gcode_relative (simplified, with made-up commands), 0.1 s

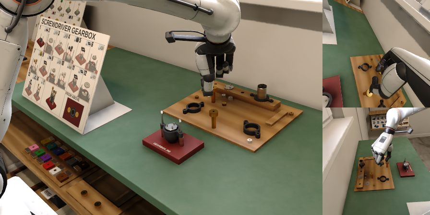R 685 -44 101, -2 1 -100, 73 69 -1, 8, tips 25 45 154, 25 86 156, 9 61 105, -14 57 93, -30 55 84. Base. Camera -20 -633 566, 58 65 -49, 71 -70 -8

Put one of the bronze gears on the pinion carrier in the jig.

G91 G1 X21.8 Y1.5 Z-4.9 A0.0 B-0.1 C1.0 S6.2
